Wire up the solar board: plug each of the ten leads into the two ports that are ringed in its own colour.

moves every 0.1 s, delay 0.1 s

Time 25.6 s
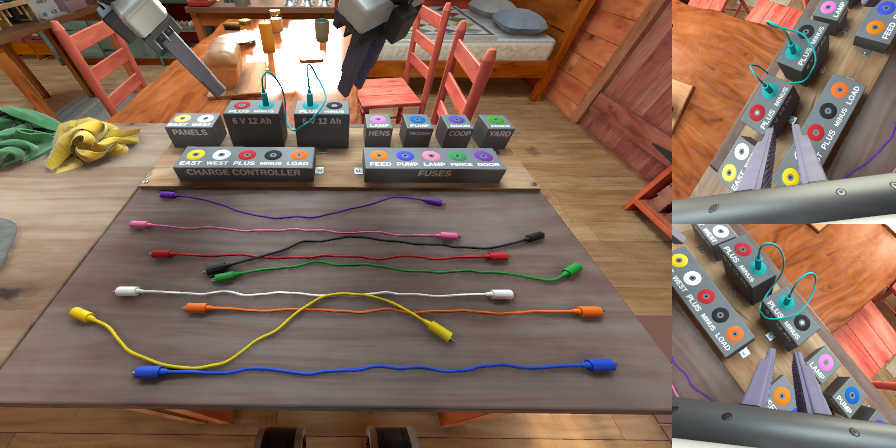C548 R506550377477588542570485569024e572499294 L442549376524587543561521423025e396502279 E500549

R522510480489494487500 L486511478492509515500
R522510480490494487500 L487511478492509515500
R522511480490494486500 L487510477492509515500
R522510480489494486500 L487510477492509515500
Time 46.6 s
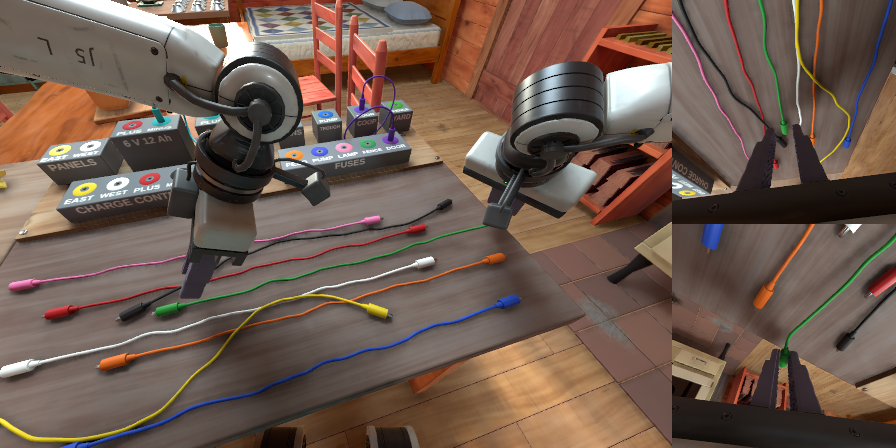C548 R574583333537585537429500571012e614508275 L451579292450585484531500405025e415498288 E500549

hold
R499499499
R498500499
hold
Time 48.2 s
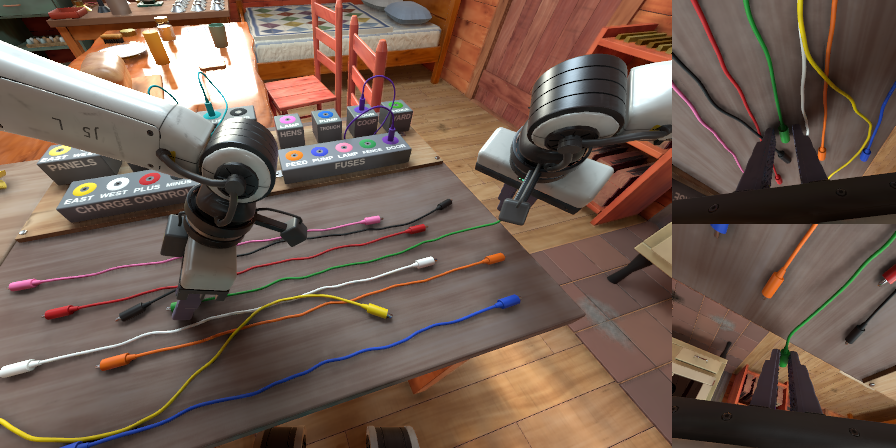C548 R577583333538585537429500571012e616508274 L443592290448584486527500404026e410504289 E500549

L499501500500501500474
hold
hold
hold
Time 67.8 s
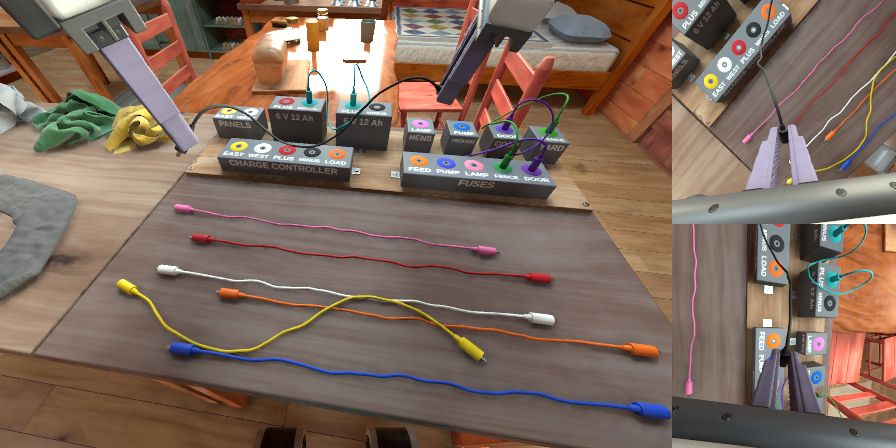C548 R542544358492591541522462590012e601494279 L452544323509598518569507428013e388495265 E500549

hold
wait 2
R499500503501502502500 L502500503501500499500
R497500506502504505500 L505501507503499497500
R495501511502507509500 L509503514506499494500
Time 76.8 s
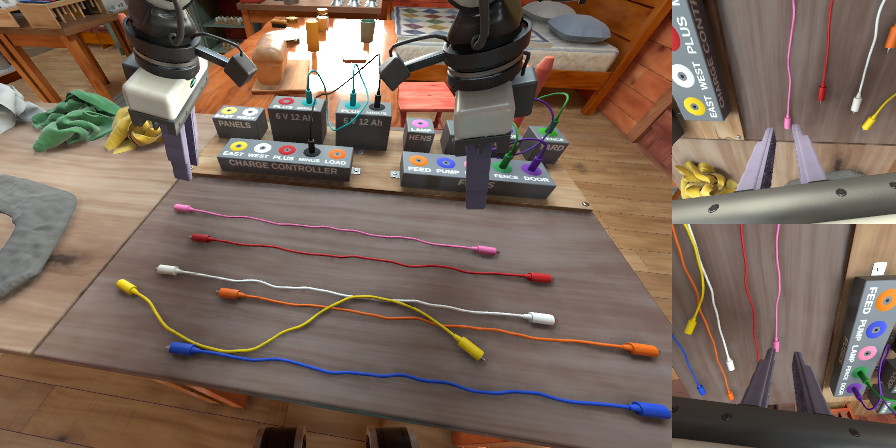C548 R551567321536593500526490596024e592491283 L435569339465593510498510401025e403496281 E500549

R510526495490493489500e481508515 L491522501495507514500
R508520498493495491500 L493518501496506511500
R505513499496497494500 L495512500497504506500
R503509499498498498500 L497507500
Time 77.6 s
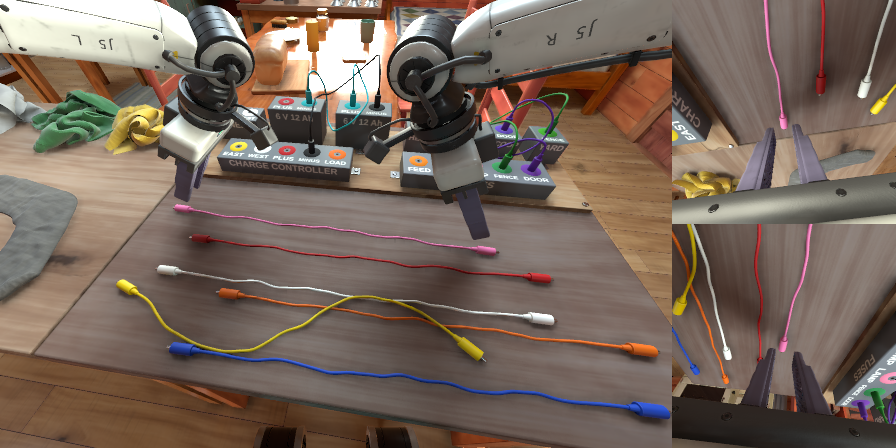C548 R556579319552585492515500599024e583497290 L431579339447585507486500401025e411500287 E500549

R501500500 L500501500
R503505500 L497505501
R506511499500501500500 L493511501500501500500
R510519498500502500500 L488518502500502499500e493505499
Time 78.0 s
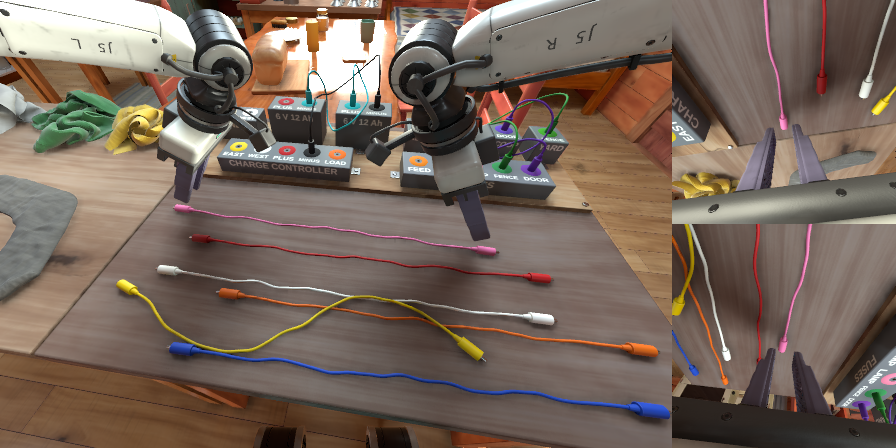C548 R557580319552585492515500599024e583497290 L430581339447585507486500401025e411501288 E500549

R513524497 L486523503500502499500
R512523497501501500500 L487521503500502500500
R511518497 L489518502e490512501
R507512499 L492512501e490513501
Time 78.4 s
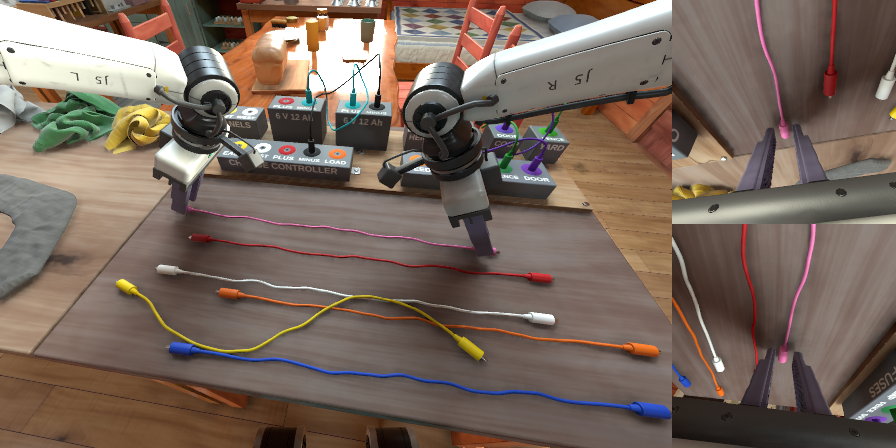C548 R562590317552585491517500599024e587501291 L424589340448585509483500401025e408504287 E500549

R504507499 L495508500e493511501
R502503500
R501501500 L500501500
hold
R501501500500500500475 L500501500500500500475
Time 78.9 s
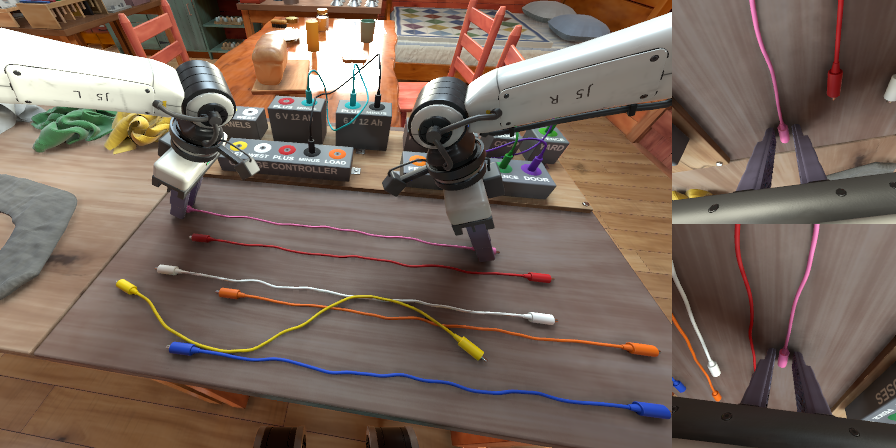C548 R564592317552585491517499599024e589502291 L422592340448585509483500401025e405508288 E500549

hold
hold
hold
hold
hold
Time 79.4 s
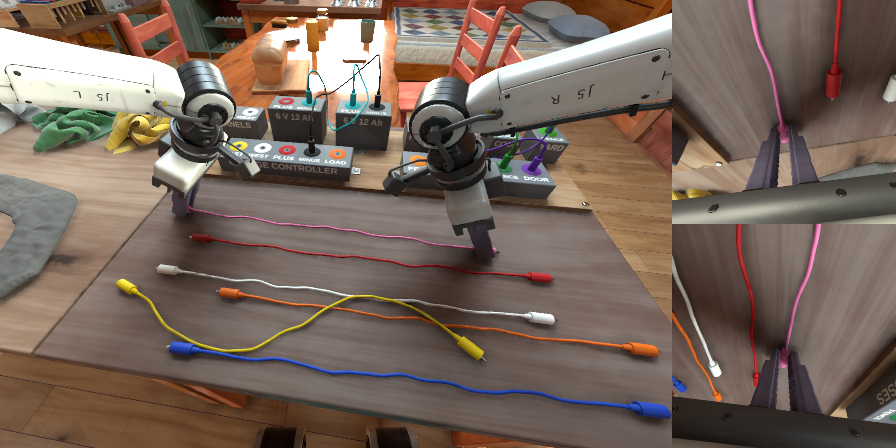C548 R564592317552585491517500599012e589502291 L422592340448585509483500401013e405508288 E500549

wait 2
R500498501 L500497501
R500495501 L501490501
R499488500501501501500 L502479500500499499500
R498482500502502502500 L504469499501498497500
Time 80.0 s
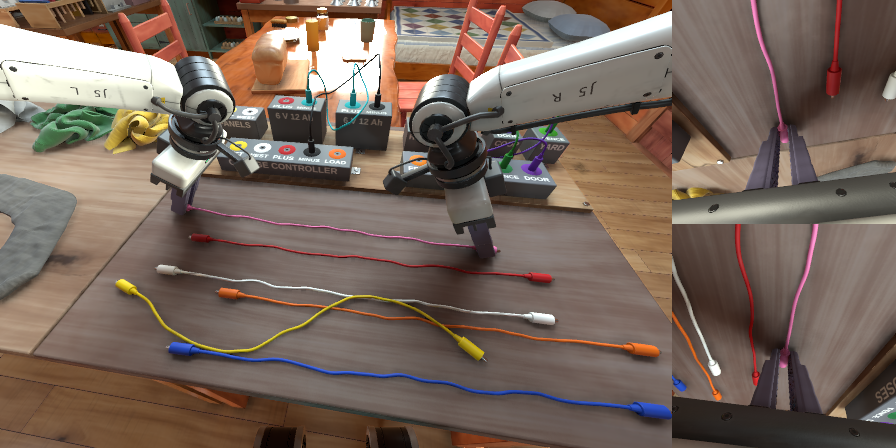C548 R564591317552585491517499598012e589501290 L423589340448585509483500401013e405506287 E500549

R497476501504504504500 L505459499503497493500
R497471501507506507500 L506452499504495490500
R497469500509507509500e521484478 L509448500504493488500
R496469500510508510500e521485476 L513448502504492487500
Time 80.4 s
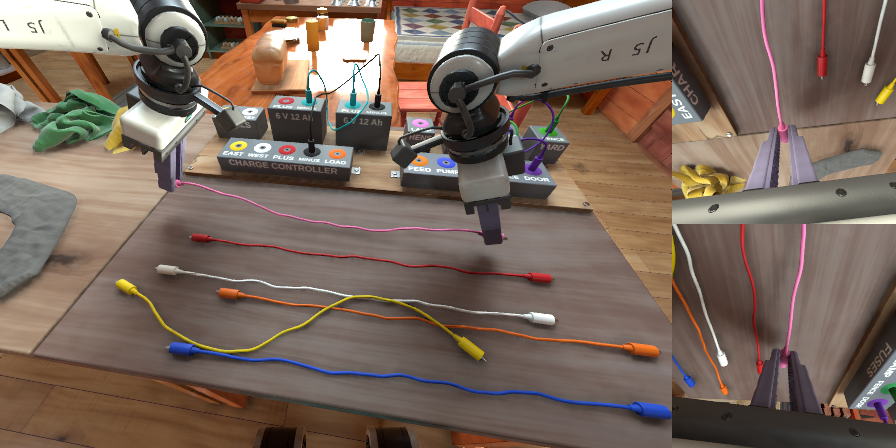C548 R563581318546589494523494597012e594497286 L425573340456589510488506401013e401501282 E500549

R497469501510508510500e521489476 L519451505505492487500
R497468502510508511500e521492476 L526456509505493487500
R497469503510508511500 L536467514505493487500
R497469503510508510500 L543478518505492487500
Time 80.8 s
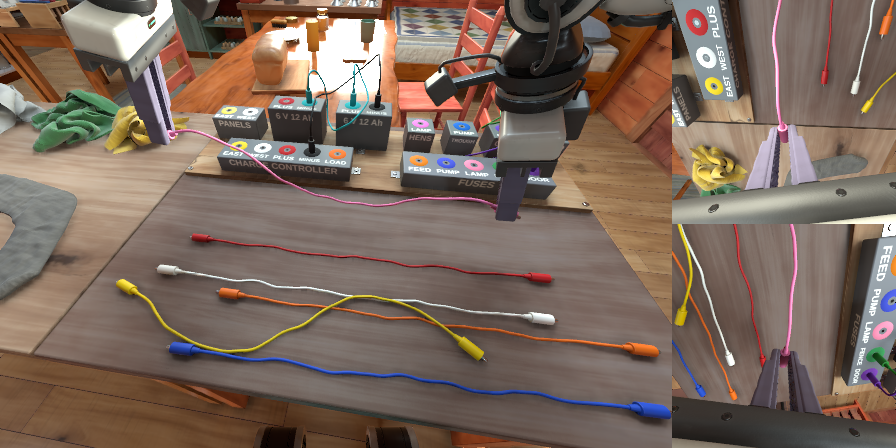C548 R562567318530595504536484592012e604492275 L433551342474596513502514401013e401494278 E500549

R498469504510508510500 L547488521506492487500
R499469506510508510500 L549494522506493486500
R500472511510508511500 L550497522506493486500e521501511
R502475516510508511500 L550499523506492486500e521501510
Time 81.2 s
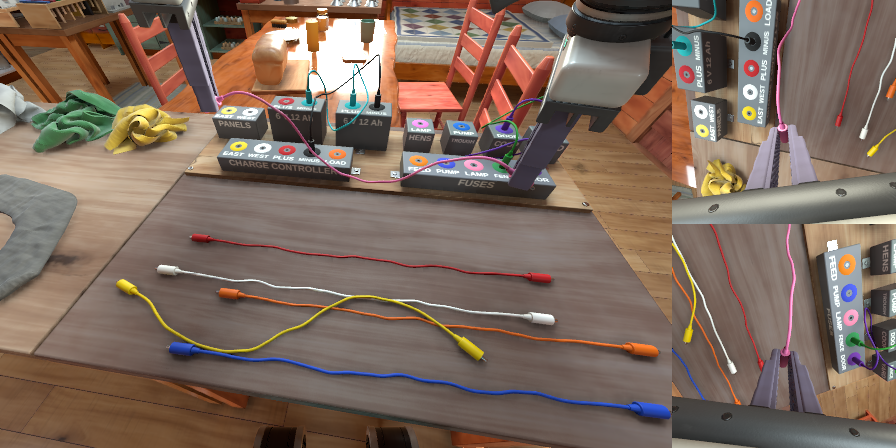C548 R560553320516597516550478583012e611491266 L453545351492598519517520403013e411494283 E500549

R506482522510508510500 L550499523506492486500e520504510
R507488527510508510500 L550499523506493486500e519506510
R509494530510508510500 L549499523506493486500e520506509
R510497531511508510500 L549499522506493486500
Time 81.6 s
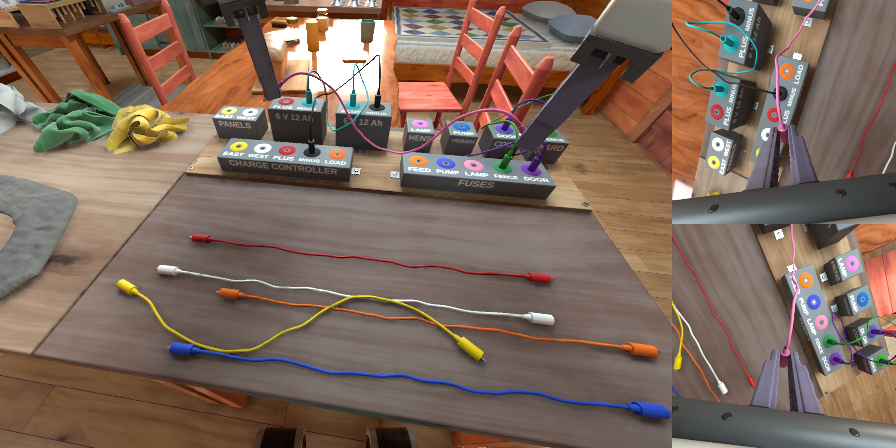C548 R562545329502595530564476573012e617494261 L475544362509596527533523408013e421495288 E500549

R510498531511508511500 L550499522506493486500
R509498530511508511500e511512493 L550499523506492486500
R509499530511508510500e510511493 L549499523506492486500
R510499530511508510500e509512495 L549498523506493486500
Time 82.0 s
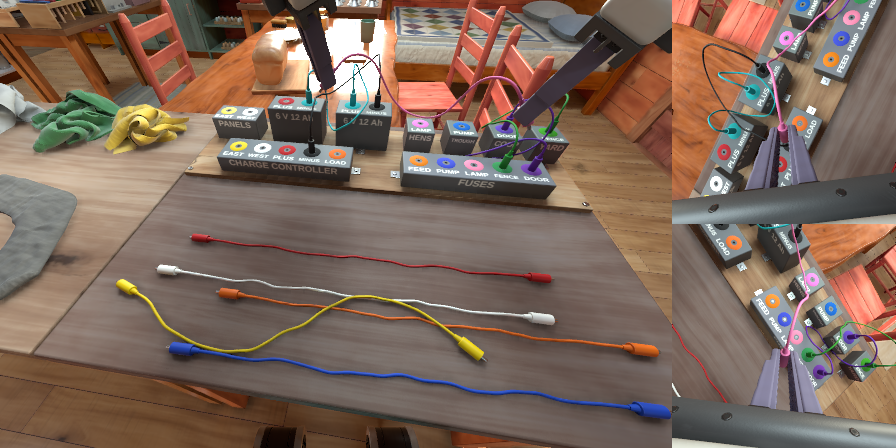C548 R566544343492589544576477560012e622500259 L497544372525590537548521415013e431498292 E500549

R509504529511508511500 L549498523506493486500
R508510528511508511500 L550499522506492486500
R506518523511509510500 L550500522506492486500
R503524517511509510500 L549502523506492486500
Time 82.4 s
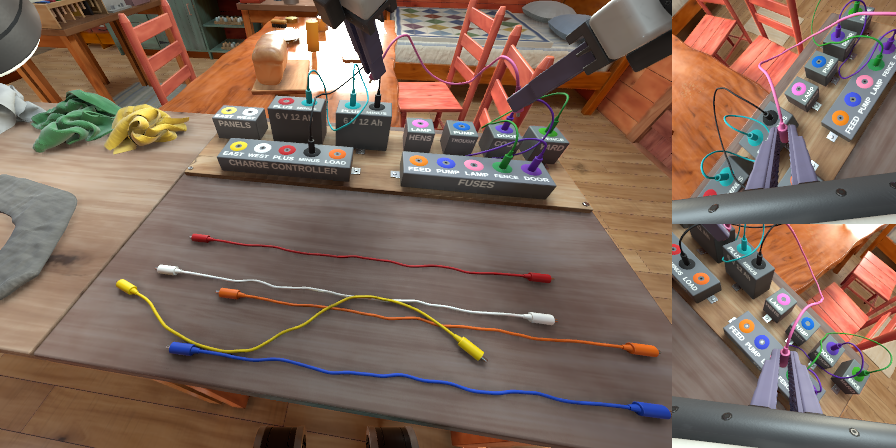C548 R570546357484577561588483545012e627508257 L522543383539578549563516424013e448505296 E500549

R501528512511508510500 L548508524507493486500
R500530508510508511500 L545515523507493486500
R499531507510508511500 L535527521506492486500
R499529506510507510500 L524537517506492487500
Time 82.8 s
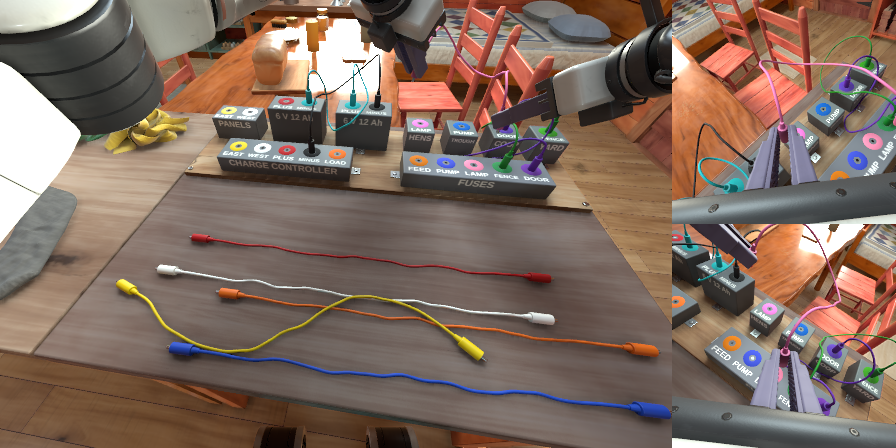C548 R571557362482566573594490532012e631516254 L540547392547566558573508432013e460512296 E500549

R499525504508506508500 L514539511505494489500
R499519503506504506500e503510498 L507534507503496492500
R499512502504502503500e500504501 L503524504502498496500
R500508502 L502514502
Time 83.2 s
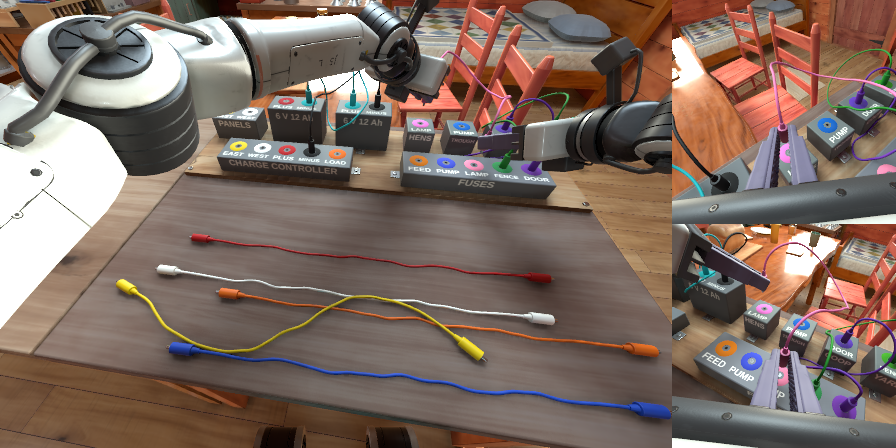C548 R570569364481554582597500523012e633523253 L547562398551554567580500439013e461522298 E500549

L500506501
hold
hold
R500500500 L500500500
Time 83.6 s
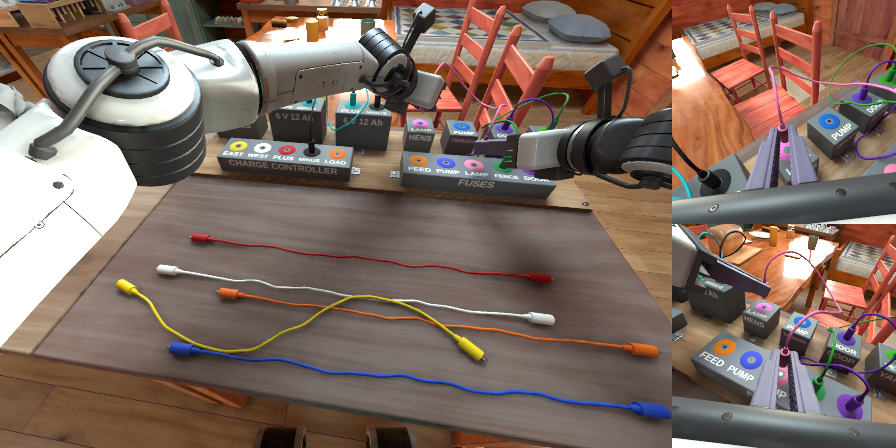C548 R570571364481552583597500523012e633523253 L548566398551552568580500440013e462524298 E500549

hold
hold
hold
hold
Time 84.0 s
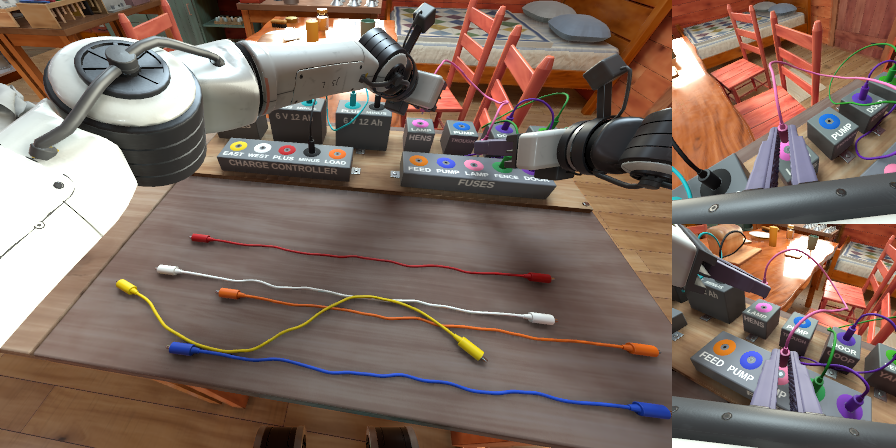C548 R570571364481552583597500523012e633523253 L548566398551552568580500440013e462524298 E500549

hold
hold
hold
hold
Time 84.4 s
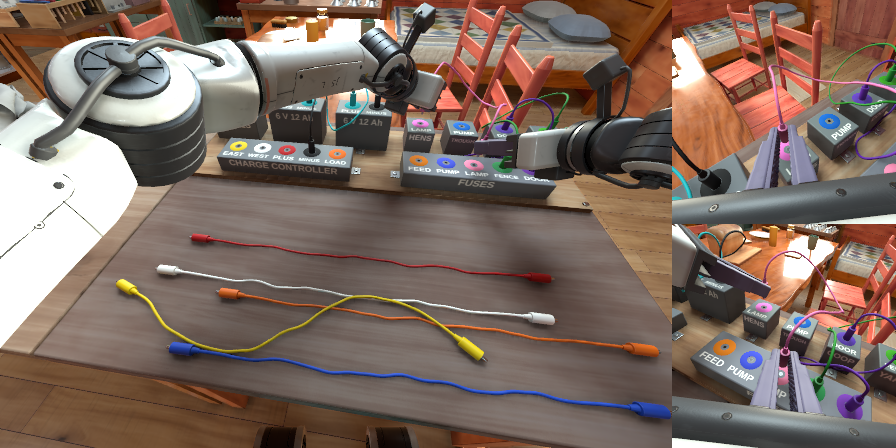C548 R570571364481553583597500523012e633523253 L548566398551553568580500440013e462524298 E500549

hold
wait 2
R500502500 L500503500
R500505499 L500506500499500501500
R500509499500501500500e501507501 L500510500
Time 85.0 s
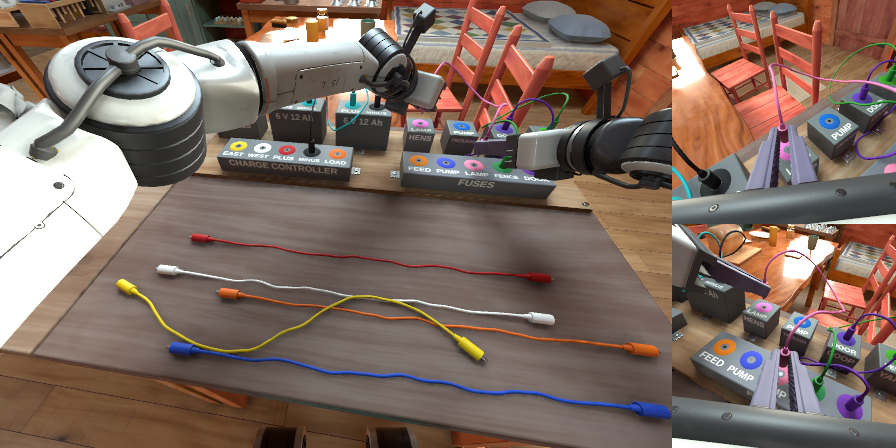C548 R570571364481553583597500523012e633523253 L548566398551553568580500440013e462524298 E500549

R501511499e501509501 L500511499499500501500
R501510500 L501511499499500501500
R500508500 L501509499499500501500
R500509499499500500500 L500509499499500501500
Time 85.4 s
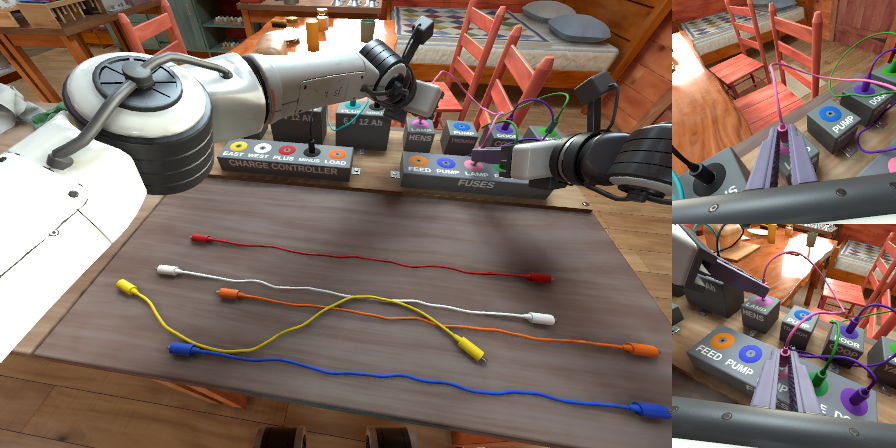C548 R570576364482552583598500522012e633527254 L548571398550555567580500440013e463527298 E500549

R500511499498500500500 L499511499498500501500
R500514499496500500500 L499515499497500502500
R501518498495500500500 L498520499
R501522497494500499500 L498522498496500503500
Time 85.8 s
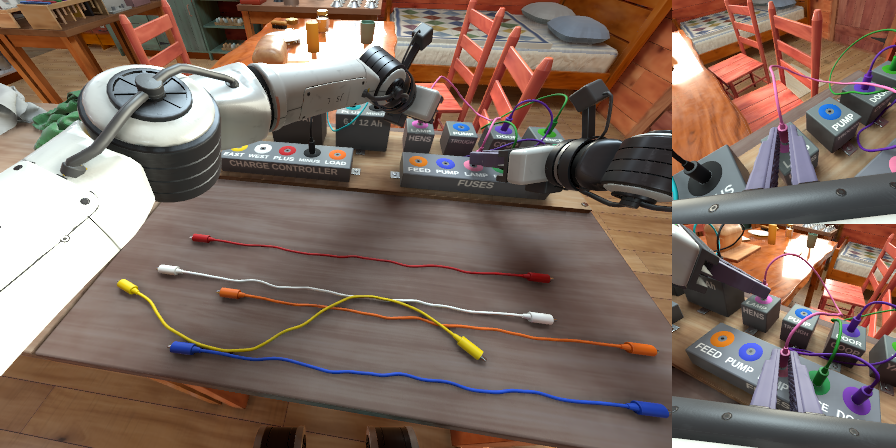C548 R570577365481552583598500522012e633527255 L549573399550555567580500440013e464529299 E500549

R501526497493500499500 L497526497494500504500
R502529497492500499500 L497527497494500505500
R502531496491501499500 L497530497
R502530496 L497531497
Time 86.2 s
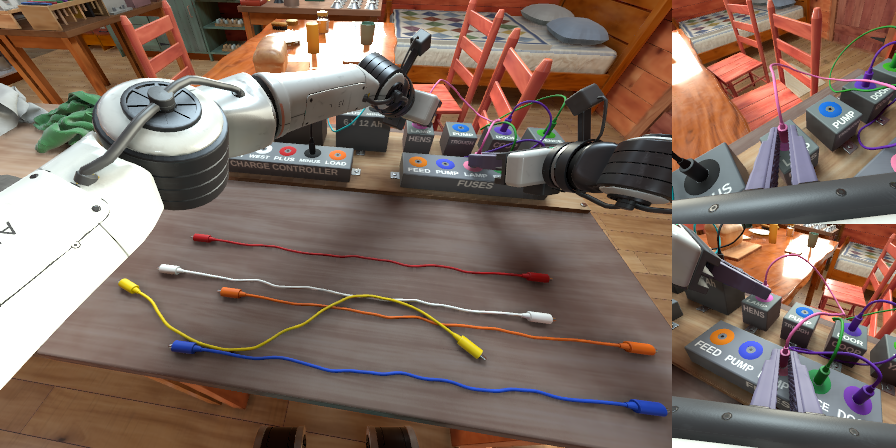C548 R571578365481552583597499523012e633528256 L549574399551554567580500439013e466531299 E500549

R501528496
R501523497493500500500 L497525497494499505500
R501516498494500500500 L498518498495499504500
R501509499496500500500 L498510499497500503500
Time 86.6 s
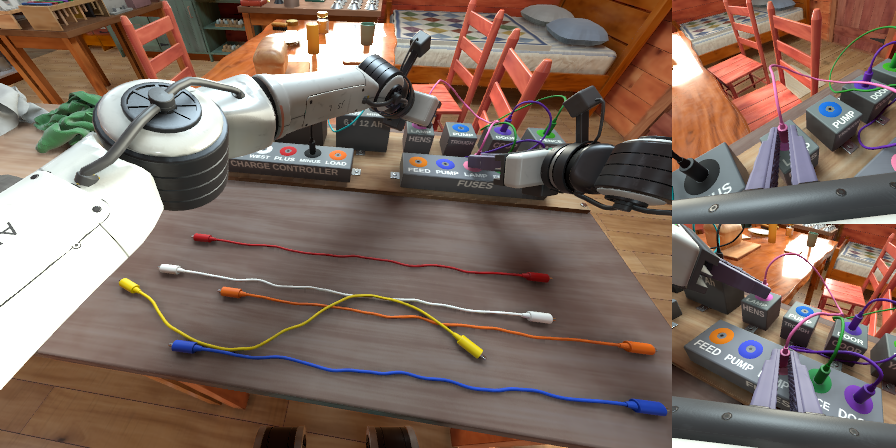C548 R571578365481552584598499522012e633528256 L549574399551554567580500439013e465530299 E500549

R501504500498500501500 L499504500498500502500
R501502500 L499503500
L499503500499499501500
hold
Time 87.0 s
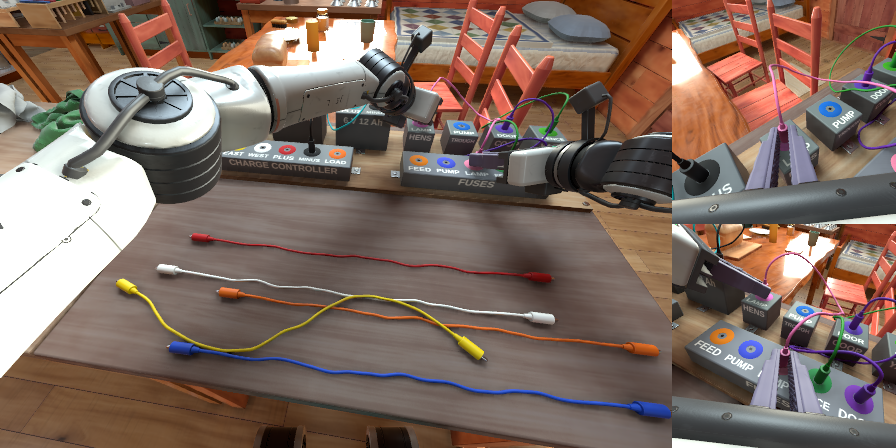C548 R570578364481553583597500523012e633528254 L548573398551555566579500439013e464529298 E500549

hold
R500502500500501500512 L499503500499500500512
hold
hold
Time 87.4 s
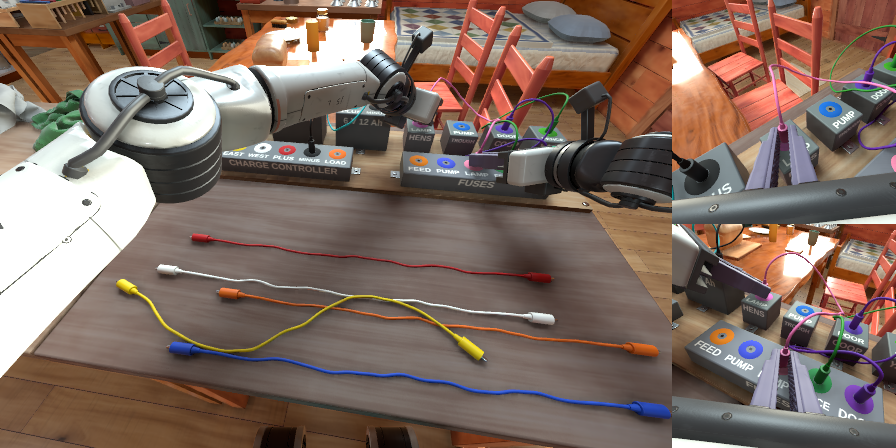C548 R570578364481552583598501522012e633528254 L548573398551555567580500440013e464529298 E500549

R500502500499500499500
hold
hold
L500499499
